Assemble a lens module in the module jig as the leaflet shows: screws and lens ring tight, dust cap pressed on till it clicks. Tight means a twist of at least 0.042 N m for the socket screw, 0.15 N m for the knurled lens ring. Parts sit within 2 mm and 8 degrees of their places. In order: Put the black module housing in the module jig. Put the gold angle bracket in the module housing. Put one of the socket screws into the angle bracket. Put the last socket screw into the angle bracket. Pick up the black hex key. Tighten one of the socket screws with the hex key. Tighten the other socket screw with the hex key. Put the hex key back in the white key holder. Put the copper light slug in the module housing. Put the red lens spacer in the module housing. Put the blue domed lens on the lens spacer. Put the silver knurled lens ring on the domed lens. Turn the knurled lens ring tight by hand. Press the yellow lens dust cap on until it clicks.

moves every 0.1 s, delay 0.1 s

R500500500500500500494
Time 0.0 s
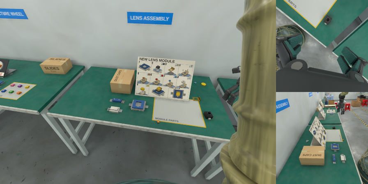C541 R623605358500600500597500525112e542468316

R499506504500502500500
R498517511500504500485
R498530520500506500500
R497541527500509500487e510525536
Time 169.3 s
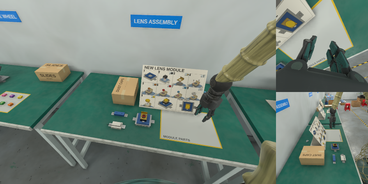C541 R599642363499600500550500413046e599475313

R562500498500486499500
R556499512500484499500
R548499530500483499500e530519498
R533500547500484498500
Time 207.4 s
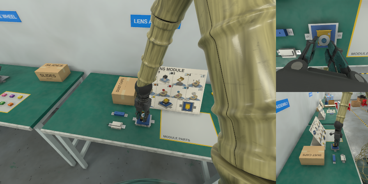C541 R507651369500600499576500434032e525481330

R499501501501509500505
R505500495500465500500
R508499494500445500500
R509500495500441500500
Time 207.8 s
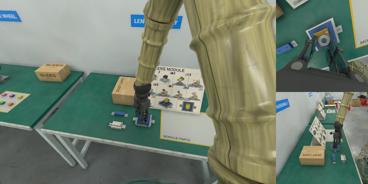C541 R508651370500600500572500430037e526481330

R509500497500442500500
R509500499500442500500e541504512
R510500502500442500500e545506513
R509500503500451500463e539507512
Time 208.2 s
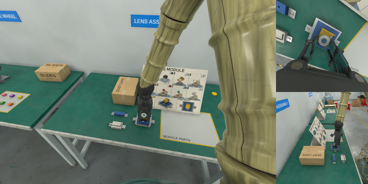C541 R512651368500600500597500523037e546483336

R501499501500492500500e506501502
R493499498500535500500
R489500497500555499500
R489500499500559499500
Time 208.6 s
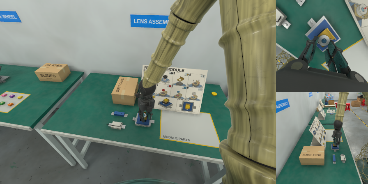C541 R512651368500600500598500518032e540482334

R490500502500559500500
R491500504500558501500
R492500506501558500500e471501492
R494500507501550500510e475501493
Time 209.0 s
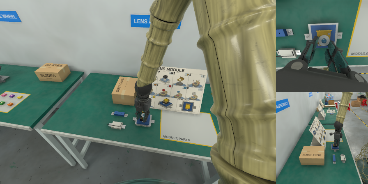C541 R507651369500600499575500434032e525482330

R499500501500509500505e496500498
R504500495500465500500
R508500494500445501500
R509499495500441501500
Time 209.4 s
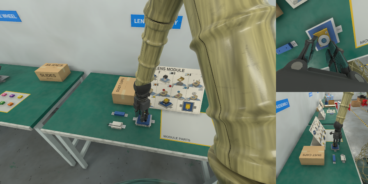C541 R508651369500600499579500439037e530481331

R509499497500442500500
R509500499501442500500
R510500502500442500500e542506513
R509500503500450500463e542507513
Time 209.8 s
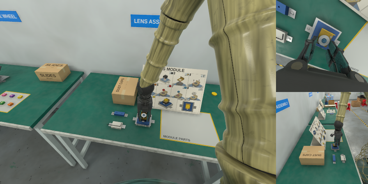C541 R512651368500600500597500523037e546483336

R502500501500490500500e509502503
R494500497500533500500
R490500497500552499500
R490500499500555499500
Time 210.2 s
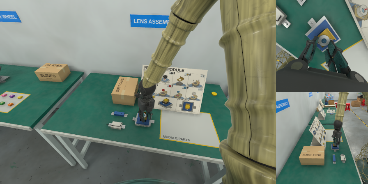C541 R512651368500600500598500520032e541482335

R491500502500555500500
R491500503500555500500
R492500505500555500500e471500492
R493500506501551500500e475501493
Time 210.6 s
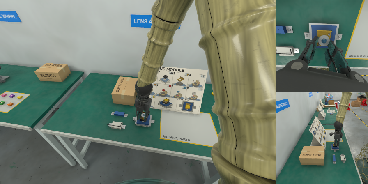C541 R508652369500600499581500441032e526482331

R496500504501531500500
hold
R500500500500501500500
hold
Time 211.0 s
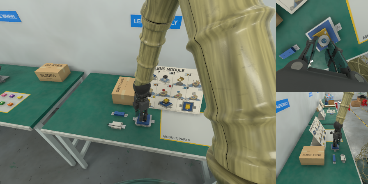C541 R506652371500600500553500415032e522482329

hold
R503500497500477500510
R505499494500454500505
R507499494500446501500
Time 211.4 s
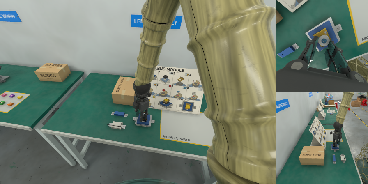C541 R508652370500600500571499430040e527481331

R509500496500446501500
R509500497500446500500
R509500499500446500500e537504510
R509500502500446500500e542506512
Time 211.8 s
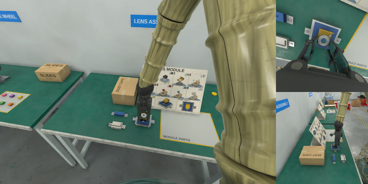C541 R510652368500600500600500495037e537482334

R508500504500454500463e537507511
R501500501500494500500e505501502
R493499497500536500500
R489500497500555499500
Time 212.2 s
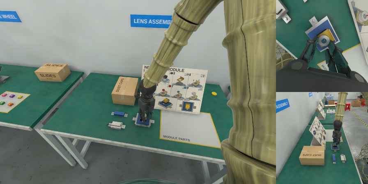C541 R512652368499600500593501538032e545483336

R489500499500559499500
R490500502500559500500
R491500504500558500500e469499491
R492500506500558500500e471501492
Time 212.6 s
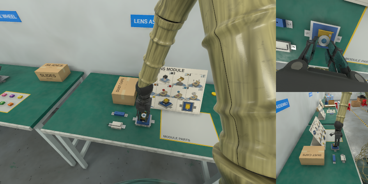C541 R509652369500600500593500462032e532481332

R494500506501550500510e474501492
R499500501501509500505
R504499495501465500500
R508499494500445501500
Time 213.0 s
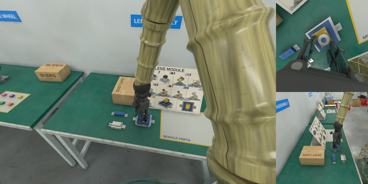C541 R507652370500600500564500423037e526481330

R509500495500441500500
R509500497500441500500
R509500499500442500500e541504512
R510500502500443500500
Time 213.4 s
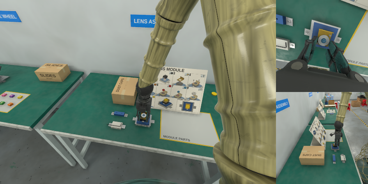C541 R511651368500600500600500501037e542482335

R509500503500451500463
R501499501500491500500
R493499497500535500500
R489500497500555499500
